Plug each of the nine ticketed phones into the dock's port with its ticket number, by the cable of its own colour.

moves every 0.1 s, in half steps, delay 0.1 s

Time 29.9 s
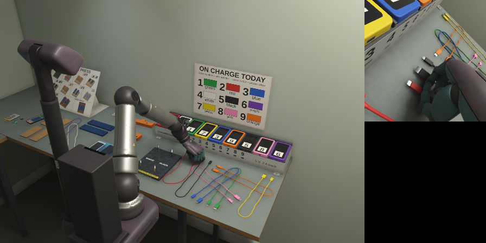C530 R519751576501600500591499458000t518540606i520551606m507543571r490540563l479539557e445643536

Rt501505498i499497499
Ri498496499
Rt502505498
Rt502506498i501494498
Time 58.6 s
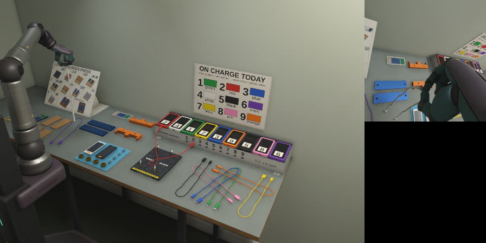C530 R348649646500600500588500547000t518540606i519550608m506545563r490543556l478542551e329616544

hold
hold
hold
hold
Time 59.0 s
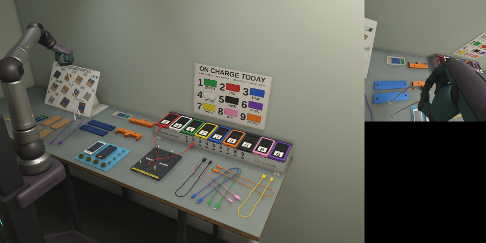C530 R348649646500600500588500547000t518540606i519550608m506545563r490543556l478542551e329616544

hold
hold
B500496500
B500488500
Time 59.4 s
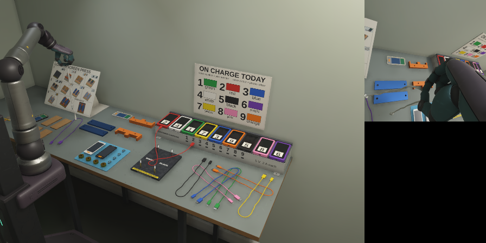C530 R348649646500600500588500547000t518540606i519550608m506545563r490543556l478542551e330616544

B500476500
B500465500
R505498495500498500500 B500455500
B500447500
